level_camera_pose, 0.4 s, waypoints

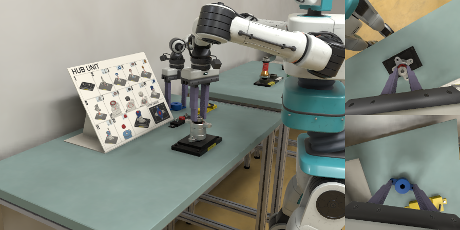R 24 506 1702, 0 100 0, 80 0 59, 76. L 96 425 1290, 0 100 0, -78 0 -63, 30. Base. Camera 531, 1 31 95, 100 -2 0
R506626675500600500580500559076 L524606573500600500422500437030 B500500500

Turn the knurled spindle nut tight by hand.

L524606573500600500403500524000
